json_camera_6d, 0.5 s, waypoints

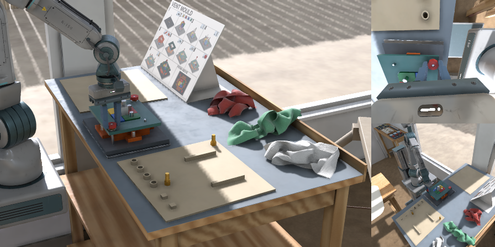R -217 -3 1721, 0 90 43, -86 22 -46, 27. Base. Camera 1674, 0 -90 -43
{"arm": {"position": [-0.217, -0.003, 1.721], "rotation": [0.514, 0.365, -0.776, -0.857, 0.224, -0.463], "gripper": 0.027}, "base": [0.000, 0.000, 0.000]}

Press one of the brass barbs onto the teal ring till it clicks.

{"arm": {"position": [-0.217, -0.003, 1.721], "rotation": [0.499, 0.369, -0.784, -0.866, 0.217, -0.450], "gripper": 0.042}, "base": [0.000, 0.000, 0.000]}
